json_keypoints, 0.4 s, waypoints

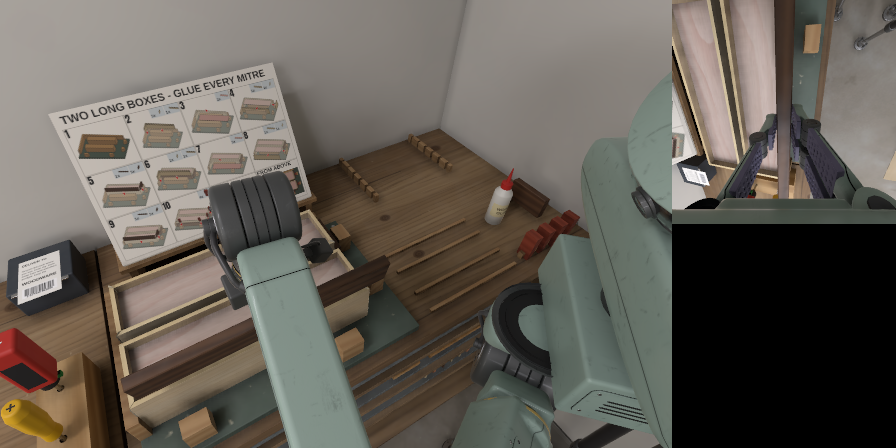R 585 50 219, 14 -15 -98, -69 69 -21, 18. Base. Camera 414 300 693, 19 -67 -71, -96 -27 -1
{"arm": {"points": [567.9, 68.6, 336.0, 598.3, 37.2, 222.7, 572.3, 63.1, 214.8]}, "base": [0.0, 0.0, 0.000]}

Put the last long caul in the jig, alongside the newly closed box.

{"arm": {"points": [574.9, 89.4, 251.1, 599.9, 64.1, 136.0, 586.1, 77.9, 131.7]}, "base": [0.2, 0.1, 0.000]}
